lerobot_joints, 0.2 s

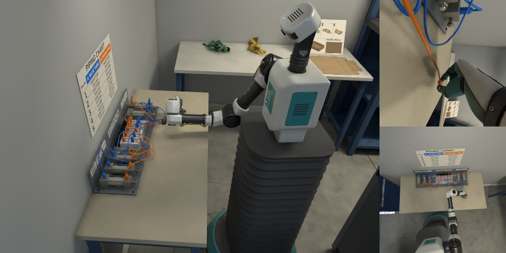R joints 23 8 69 -51 -99 31, 405 -442 891, -64 -41 -65, 54 -84 0, 1, tips 15 36 124, 16 58 126, 7 45 63, -10 42 57, -22 42 51. Torso joints 399. Base. Camera 467 962 1864, -6 -79 -61, -100 6 2
{"j1.pos": 22.8, "j2.pos": 7.9, "j3.pos": 69.4, "j4.pos": -51.5, "j5.pos": -99.3, "j6.pos": 30.9, "grip.pos": 1, "thumb_x.pos": 14.8, "thumb_y.pos": 35.5, "thumb_z.pos": 124.2, "index_x.pos": 15.7, "index_y.pos": 58.3, "index_z.pos": 125.6, "middle_x.pos": 6.5, "middle_y.pos": 44.7, "middle_z.pos": 62.9, "ring_x.pos": -10.1, "ring_y.pos": 41.7, "ring_z.pos": 56.6, "little_x.pos": -21.6, "little_y.pos": 41.6, "little_z.pos": 50.9, "t1.pos": 399.1, "forward.pos": 0.0, "left.pos": 0.0, "turn_left.pos": 0.0}

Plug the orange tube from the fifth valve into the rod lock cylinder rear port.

{"j1.pos": 22.7, "j2.pos": 9.9, "j3.pos": 79.2, "j4.pos": -44.7, "j5.pos": -102.3, "j6.pos": 29.9, "grip.pos": 0, "thumb_x.pos": 17.3, "thumb_y.pos": 46.7, "thumb_z.pos": 120.1, "index_x.pos": 17.4, "index_y.pos": 47.2, "index_z.pos": 121.7, "middle_x.pos": 6.5, "middle_y.pos": 44.8, "middle_z.pos": 62.6, "ring_x.pos": -10.4, "ring_y.pos": 42.0, "ring_z.pos": 56.2, "little_x.pos": -21.3, "little_y.pos": 41.8, "little_z.pos": 50.5, "t1.pos": 399.2, "forward.pos": -0.2, "left.pos": -0.1, "turn_left.pos": 0.0}
